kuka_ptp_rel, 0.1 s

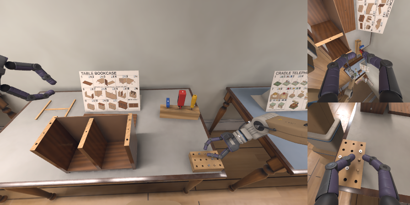R joints 65 41 -111 51 -39 57 101, 373 -281 84, -13 76 -64, 98 17 1, 17, tips 0 -17 146, 0 16 146. L joints 125 77 -89 120 -73 19 -43, 406 328 471, 52 -42 -74, 82 0 57, 16, tips 0 16 146, 0 -16 146. Torso joints 608. Base. Head 0 44. Camera 98 0 701, 72 0 -70, 0 -100 0

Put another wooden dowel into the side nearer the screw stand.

R: PTP_REL {A1 -0.08, A2 -0.15, A3 0.08, A4 -0.08, A5 0.03, A6 -0.07, A7 0.07}
R: GRIP(17.2)
L: GRIP(16.3)
